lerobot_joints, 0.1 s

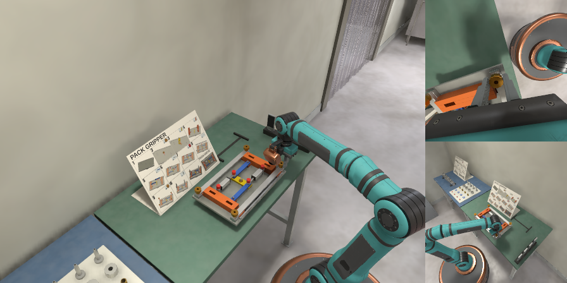R joints 25 -17 116 0 81 -108, 442 -179 108, 0 0 -100, -99 12 0, 29. Base. Camera -21 850 1130, 50 -59 -63, -77 -63 -2
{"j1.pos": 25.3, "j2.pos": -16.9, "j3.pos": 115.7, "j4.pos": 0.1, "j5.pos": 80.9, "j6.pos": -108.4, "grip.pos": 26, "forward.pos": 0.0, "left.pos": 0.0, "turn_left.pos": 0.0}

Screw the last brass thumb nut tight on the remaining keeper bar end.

{"j1.pos": 25.2, "j2.pos": -16.9, "j3.pos": 115.7, "j4.pos": 0.0, "j5.pos": 81.0, "j6.pos": -72.3, "grip.pos": 18, "forward.pos": 0.1, "left.pos": 0.0, "turn_left.pos": 0.0}
